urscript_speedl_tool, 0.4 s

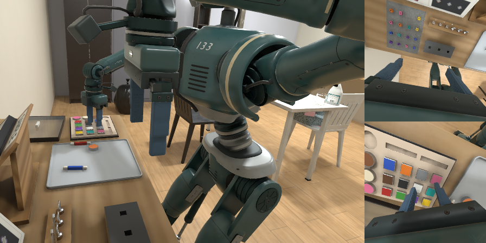R -327 402 1005, 0 100 0, 81 0 -58, 45. L -41 146 355, 0 100 0, -37 0 93, 110. Base. Camera 455, 3 34 94, 100 -9 0

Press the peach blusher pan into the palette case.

speedl(in_tool([-0.137, 0.170, 0.003, 0.00, 0.00, 0.00]), a=5) # right
rq_move(150) # right
speedl(in_tool([0.000, 0.000, 0.000, 0.00, 0.00, 0.00]), a=5) # left
rq_move(0) # left
set_base([0.000, 0.000, 0.000])
